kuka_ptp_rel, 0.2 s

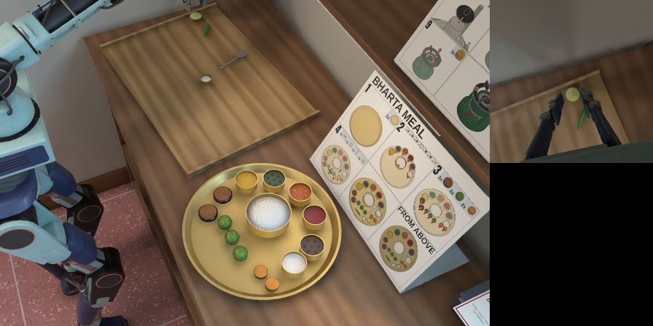R joints -17 77 37 36 -21 64 -57, 644 410 82, -1 31 -95, 100 0 -1, 39. Torso joints 407. Base. Camera 181 -1020 1151, 25 56 -79, 91 -41 -1

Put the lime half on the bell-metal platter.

PTP_REL {A1 -0.18, A2 1.40, A3 -0.26, A4 -0.36, A5 -0.05, A6 -1.09, A7 -0.39}
GRIP(56.2)
